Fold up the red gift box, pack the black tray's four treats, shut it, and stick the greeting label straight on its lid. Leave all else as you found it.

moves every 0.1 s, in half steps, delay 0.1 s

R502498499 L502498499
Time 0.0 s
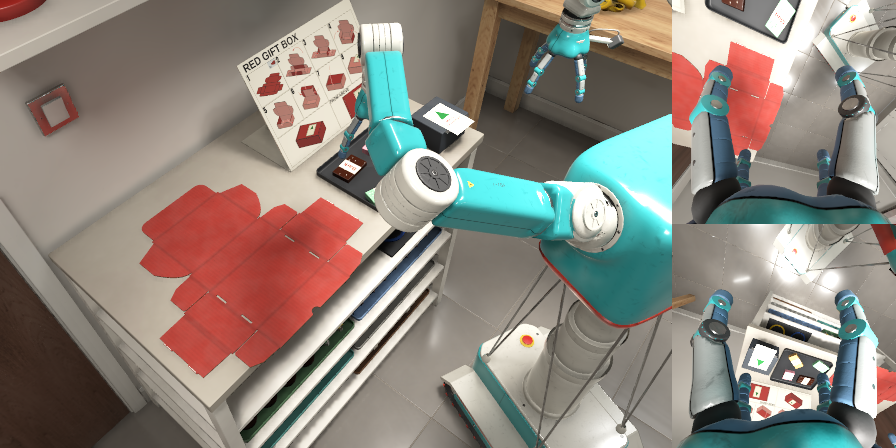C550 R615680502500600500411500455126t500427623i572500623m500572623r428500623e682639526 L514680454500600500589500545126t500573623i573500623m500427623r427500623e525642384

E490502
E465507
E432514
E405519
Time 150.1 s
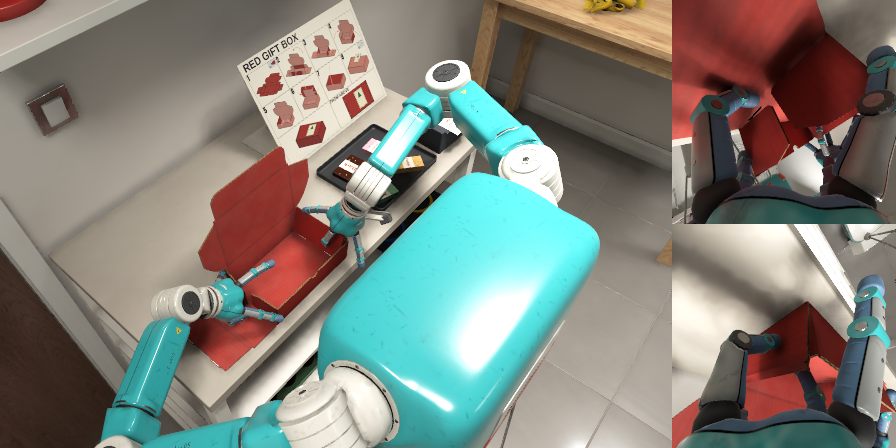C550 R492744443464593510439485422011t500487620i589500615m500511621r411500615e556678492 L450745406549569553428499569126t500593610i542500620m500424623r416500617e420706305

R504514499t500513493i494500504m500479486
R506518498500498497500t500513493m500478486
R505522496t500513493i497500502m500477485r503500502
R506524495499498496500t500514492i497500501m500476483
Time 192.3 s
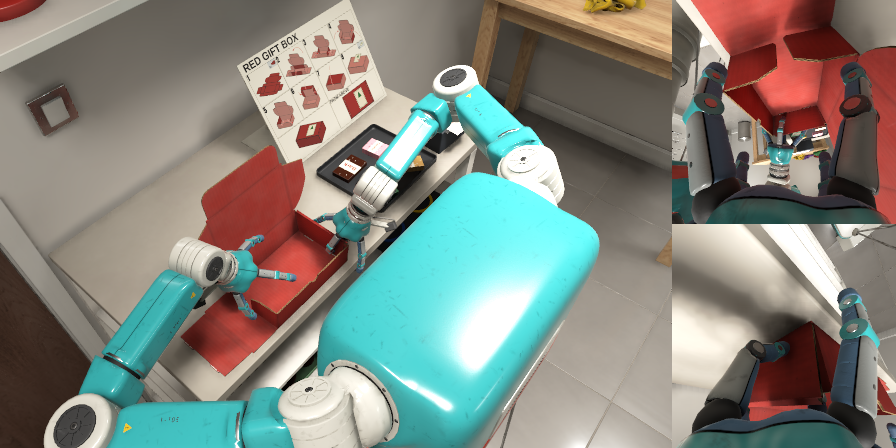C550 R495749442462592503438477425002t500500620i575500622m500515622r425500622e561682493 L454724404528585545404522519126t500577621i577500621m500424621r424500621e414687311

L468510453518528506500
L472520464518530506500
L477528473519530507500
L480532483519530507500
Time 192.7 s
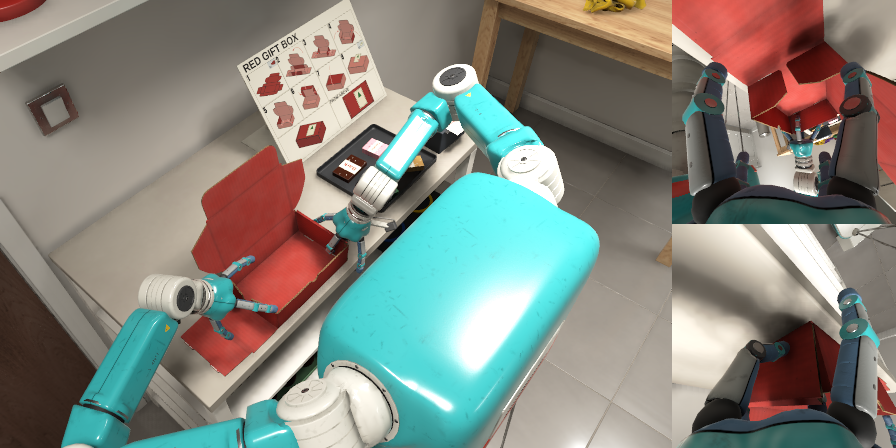C550 R495749442462592503438477425002t500500620i575500622m500515622r425500622e561681493 L446727393536579550411512545126t500577621i577500621m500424621r424500621e416687295

L481534490516526507500
Rt500518485m500462463 L485532504512520505500
L492526515508512504500
L498512513
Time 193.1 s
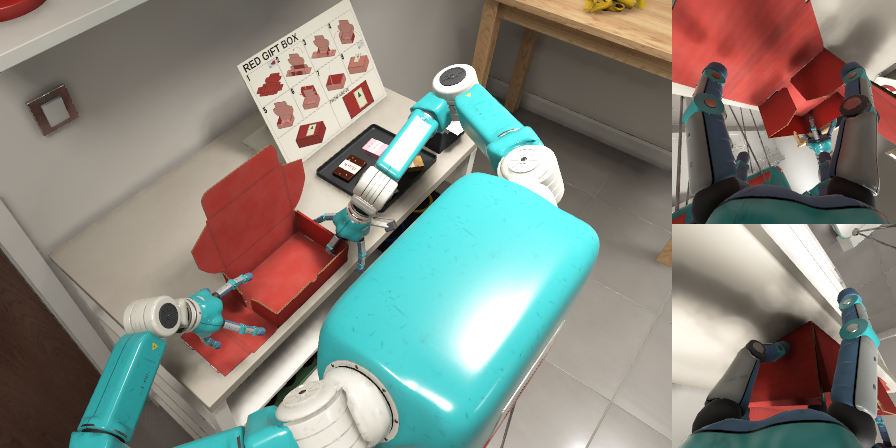C550 R495749442462592503438477425002t500500620i575500622m500515622r425500622e561681493 L442734390542575551421503561126t500577621i577500621m500424621r424500621e418693291

L500502503
hold
hold
Lt500513491i494500502m500493496r493500496
Lt500515490i489500504m500484490r492500496
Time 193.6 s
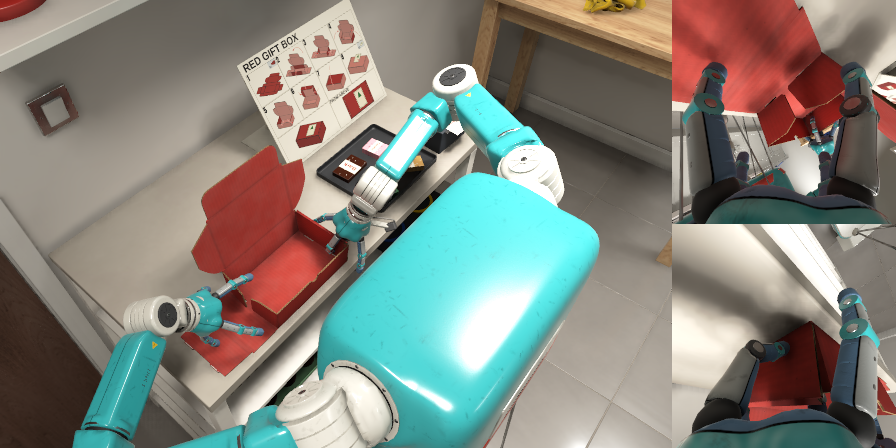C550 R495749442462592503438477425002t500500620i575500622m500515622r425500622e561681493 L441737392543574552423500564126t500577621i577500621m500424621r424500621e418694293

Li489500504
Li490500502
Li493500501
Li494500501
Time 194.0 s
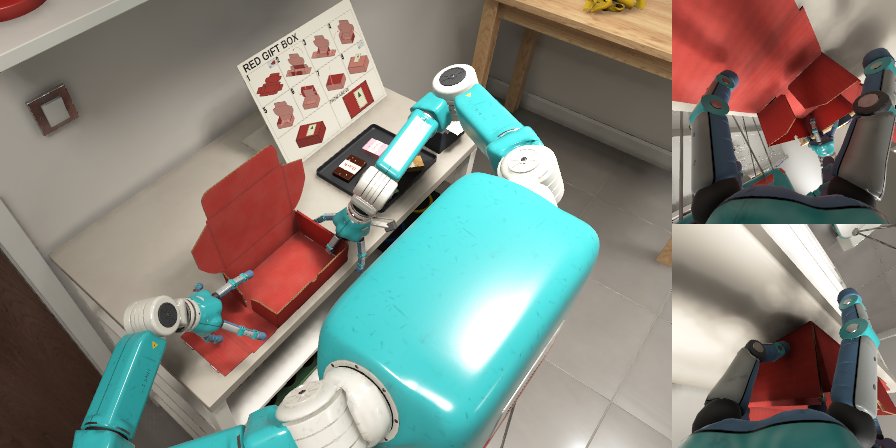C550 R495749442462592503438477425002t500500620i575500622m500515622r425500622e561681493 L441737392543574552423500564126t500592611i566500625m500409613r416500618e418694293

Li494500500
Li494500500
Li495500499
Li495500499
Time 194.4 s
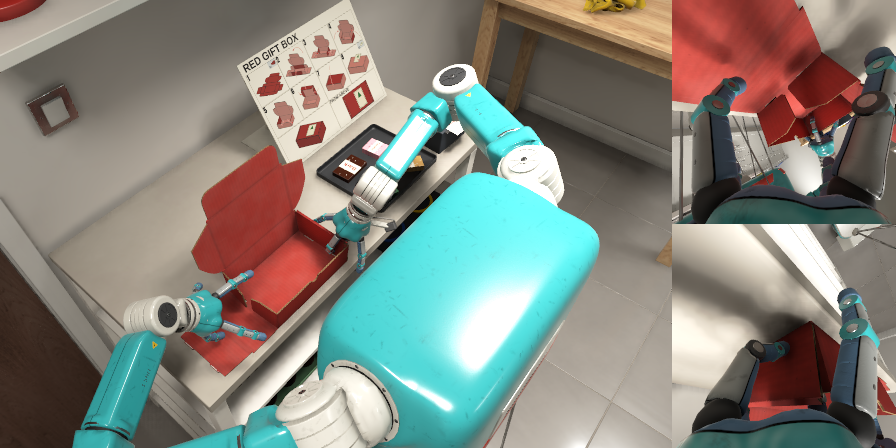C550 R495749442462592503438477425002t500500620i575500622m500515622r425500622e561681493 L441737392543574552423500563126t500592611i557500625m500408611r416500617e418694293

Li495500499
Li495500499
Lt500506494m500494495
hold
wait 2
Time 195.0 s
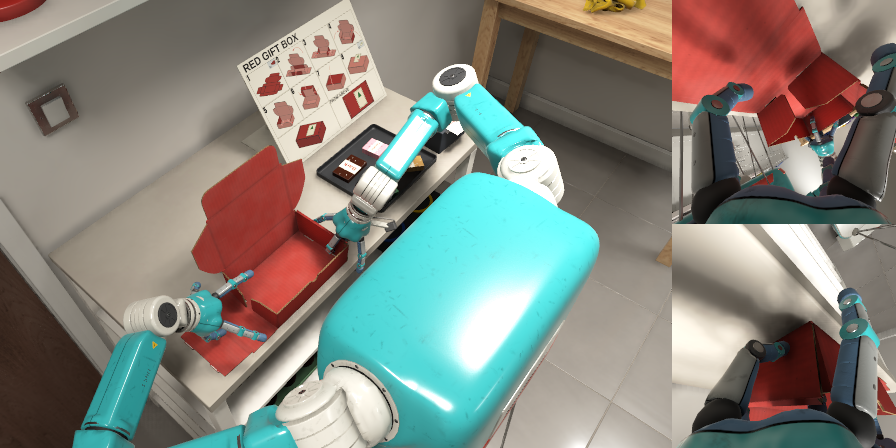C550 R495749442462592503438477425002t500500620i575500622m500515622r425500622e561681493 L441737392543574552423500563126t500596607i550500623m500404608r416500617e418694293

hold
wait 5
L507508518503502497500
L514518535506502498500
L521518540506502498500
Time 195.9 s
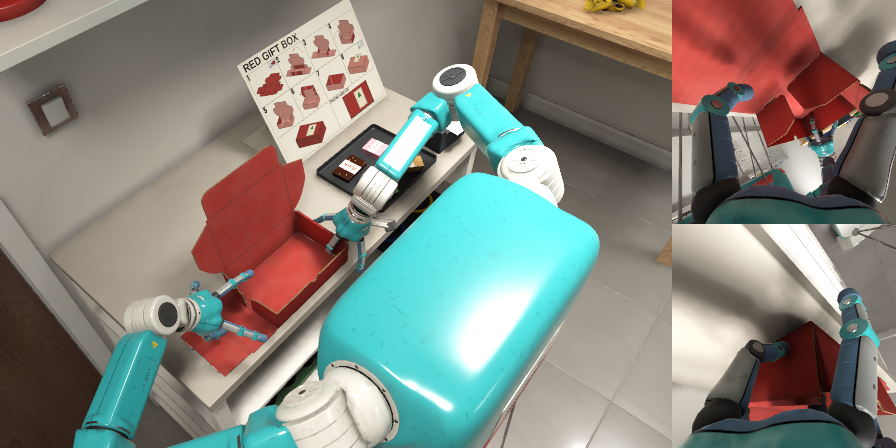C550 R495749442462592503438477425002t500500620i575500622m500515622r425500622e561681493 L442738394544573552423500564126t500597606i550500623m500402607r416500617e418695294

L523512536
L523508530503500497500
L522504526503500497500
L520504520503500497500
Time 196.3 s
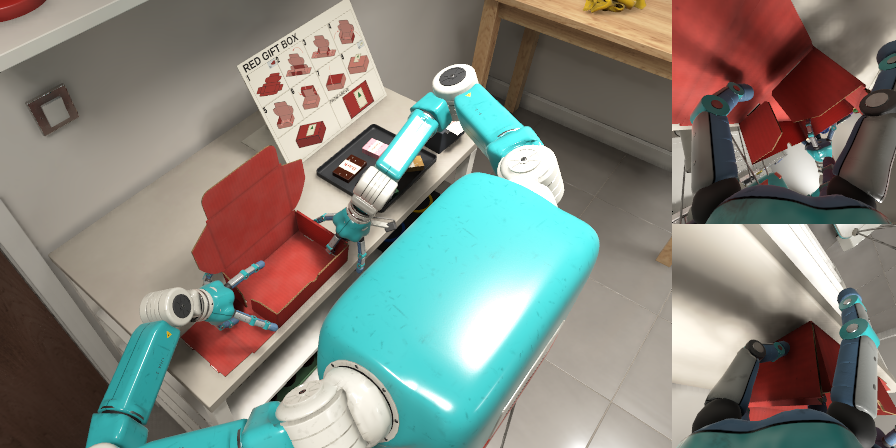C550 R495749442462592503438477425002t500500620i575500622m500515622r425500622e561681493 L446741402545571554424500565126t500597606i550500623m500402607r416500617e418701301

L517502517
L513506512502500499500
L508508506
L504506502t500501499
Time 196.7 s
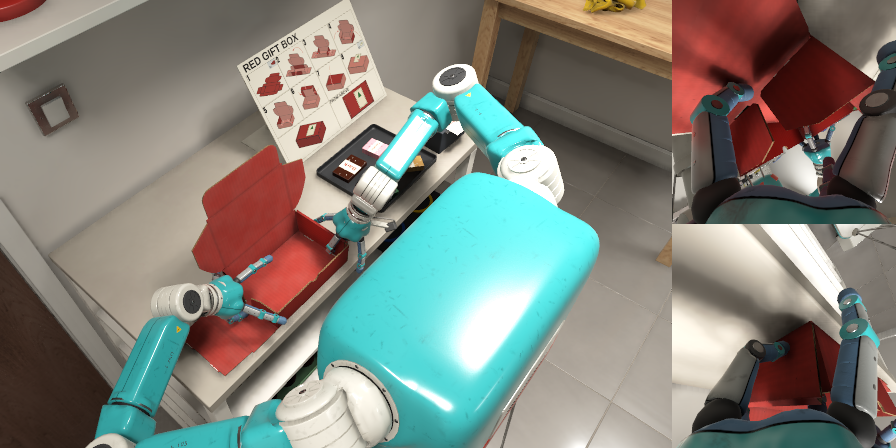C550 R495749442462592503438477425002t500499620i575500622m500515622r425500622e561681493 L450743406547569555424500565126t500597606i550500623m500402607r416500617e419703305

Lt500502499
Lt500501499i503500500
Li505500500
Lt500496504i506500500m500504504
Lt500486512i508500500m500514511
Lt500476517i509500500m500514511
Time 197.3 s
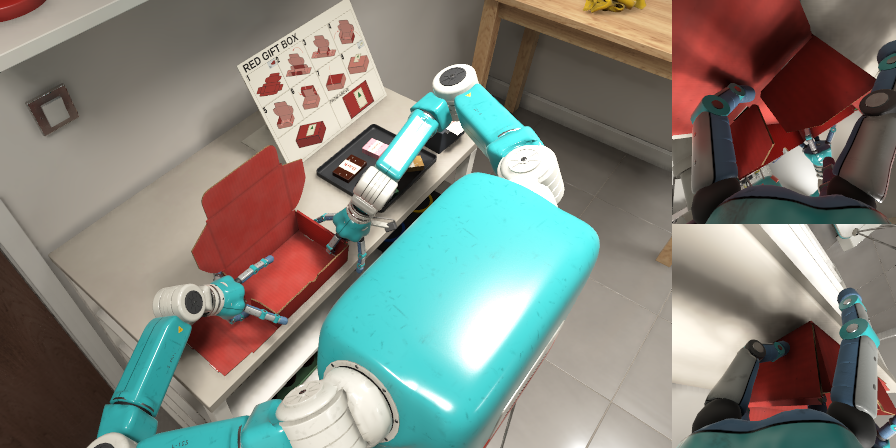C550 R495749442462592503438477425002t500499620i575500622m500515622r425500622e561681493 L450743407546569555424500565126t500597606i548500623m500403607r416500617e419703305

Lt500482512i510500499m500516511
Lt500479511i510500499m500517511
R500500500 Lt500486507m500517510
Li508500499m500518510
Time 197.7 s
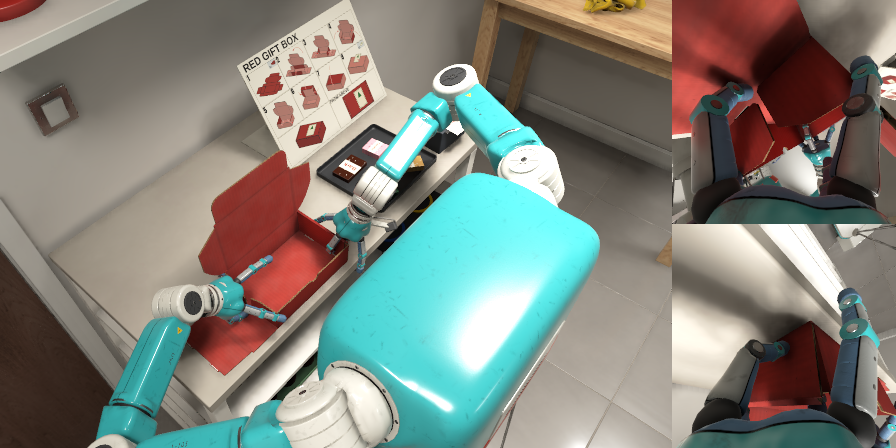C550 R495749442462592503438477425002t500499620i575500622m500515622r425500622e561681493 L449743406546569556423499564126t500582618i551500623m500410614r416500617e419703305

Li506500499m500518510
Li505500499m500518509
hold
hold
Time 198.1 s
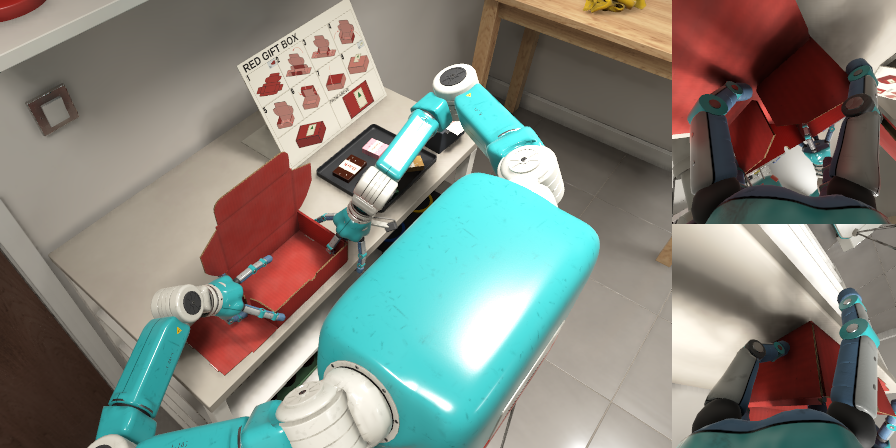C550 R495749442462592503438477425002t500499620i575500622m500515622r425500622e561681493 L449743406546569556424499564126t500581619i551500623m500414616r416500617e419703305

hold
hold
R499502498503500497500
R499504498506500495500
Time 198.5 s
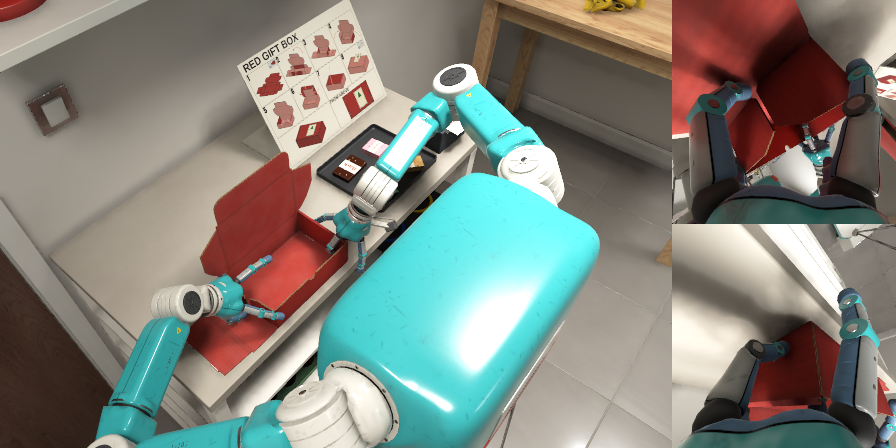C550 R495749442462592503438477425002t500499620i575500622m500515622r425500622e561681493 L449743406546569556424499565126t500581619i552500623m500417617r416500617e419703305

R499506498508498494500
R499508498508498494500
R499510498506500495500
R499512498506500492500
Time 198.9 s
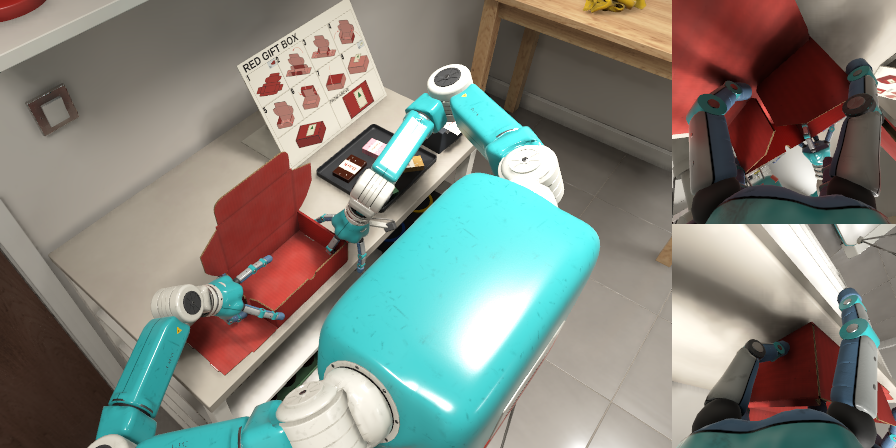C550 R495749442465593507438483424002t500499620i575500622m500515621r425500622e557681492 L449743406546569556424499564126t500581619i552500622m500417617r416500617e419703305

R499514498506498492500
R499516498506498492500t500523480m500465471
hold
hold
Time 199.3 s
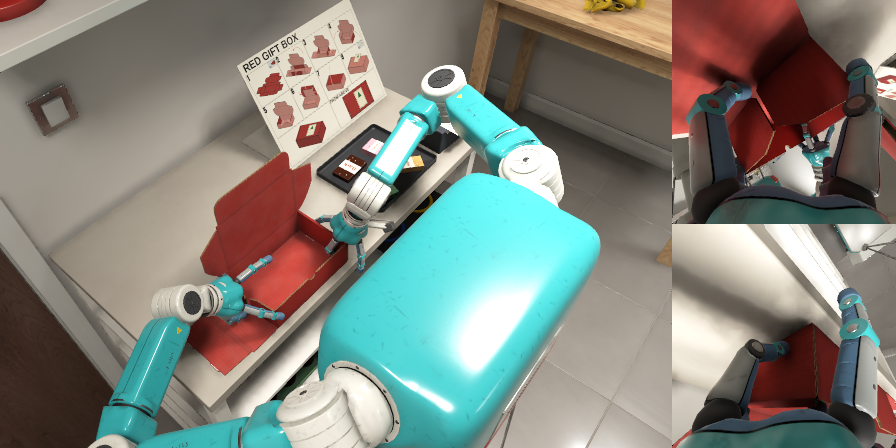C550 R495750442469594513436489424002t500499619i575500622m500515621r425500621e554681491 L449743406546569556424499564126t500581619i552500622m500417618r416500617e419703305

Lt500507496i497500501m500494496
Lt500514490i495500502m500486490
Lt500515488i493500502m500485489
Lt500508491m500490492
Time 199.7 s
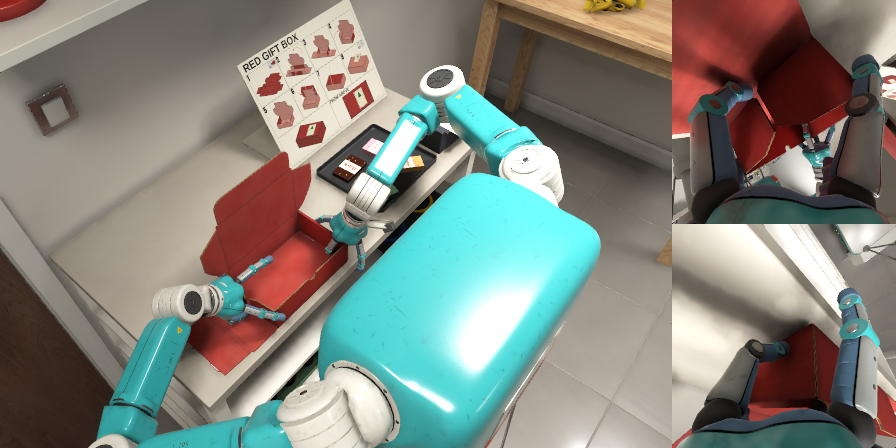C550 R495750442469594513436490424002t500500619i575500622m500515621r424500621e553681491 L450743406546569555424499565126t500588615i549500623m500412615r416500617e419703305

Lt500502497i499500501m500498498
L498498501t500497503i503500500m500502502
Lt500496505i505500499m500503503
Lt500496504i509500497m500503502
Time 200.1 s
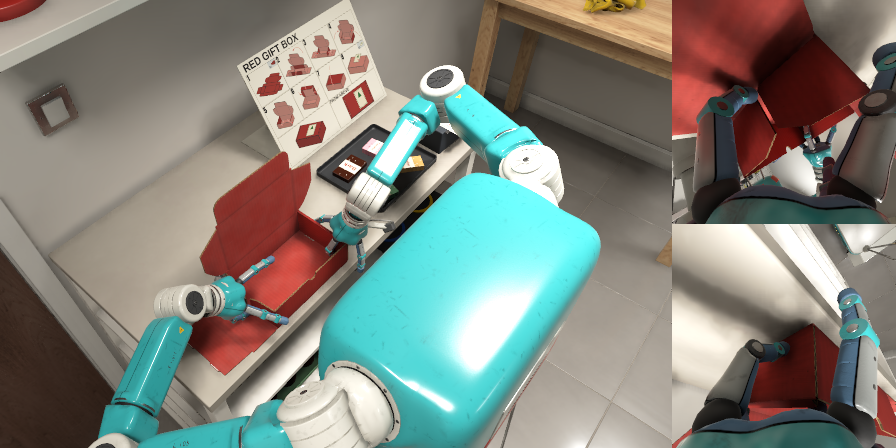C550 R495750442469594513436490424002t500500619i575500622m500515621r424500621e553681491 L450744407547569555424500565126t500595608i545500625m500403608r416500617e419704305

Lt500495504i509500497m500501500
Li510500497
Li511500498m500500499
Lm500501501
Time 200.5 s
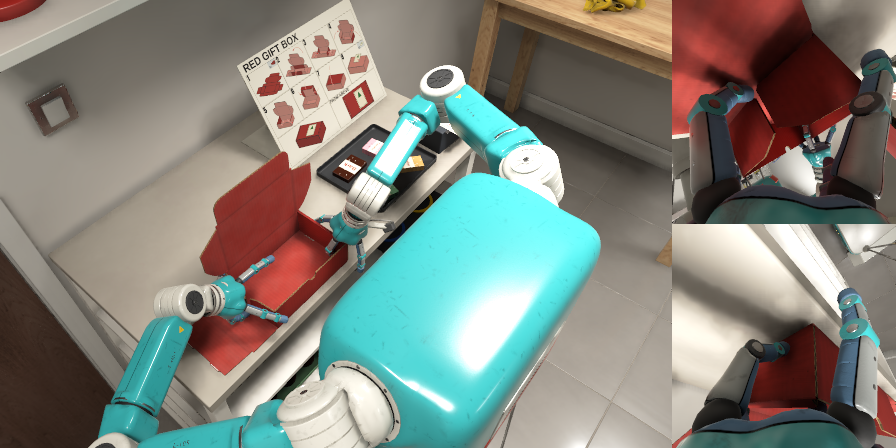C550 R495750442469594513436490424002t500500619i575500622m500515621r424500621e553681491 L450743407547569555424500565126t500589613i549500622m500406610r416500617e419704305

L497500497t500501500i508500501m500501501
R499512498497498500500 L490494488t500502498i504500502
R499508498493496504500 L479488476t500503497i500500503
R500506500491496505500 L472486461497500503500t500502498i498500503
